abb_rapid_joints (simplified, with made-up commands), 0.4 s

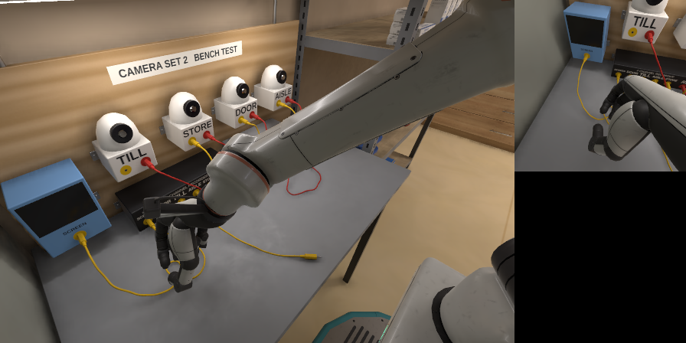R joints -31 10 120 -2 20 42, 531 348 889, -15 46 -88, 97 -12 -23, 14, tips 24 41 155, 25 92 156, 9 61 105, -14 57 94, -30 55 85. Torso joints 438. Base. Camera 240 401 1344, 55 -55 -63, -71 -71 0
MoveAbsJ [-31.1,9.6,120.0,-2.4,19.9,42.0], v10, fine, tool0;
g_MoveTo 13.9;
Set_thumb [24.5,41.5,154.6];
Set_index [24.5,91.9,156.2];
Set_middle [8.8,61.4,105.5];
Set_ring [-14.2,56.6,94.1];
Set_little [-30.1,55.1,84.5];
Set_torso [438.4];
Set_base [0.0,0.0,0.0];

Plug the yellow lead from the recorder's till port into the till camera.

MoveAbsJ [-26.2,8.6,121.8,23.4,21.5,3.4], v300, fine, tool0;
g_MoveTo 13.8;
Set_thumb [24.5,41.0,154.7];
Set_index [24.7,92.2,156.2];
Set_middle [8.8,61.3,105.1];
Set_ring [-14.3,57.1,93.5];
Set_little [-29.7,55.0,84.6];
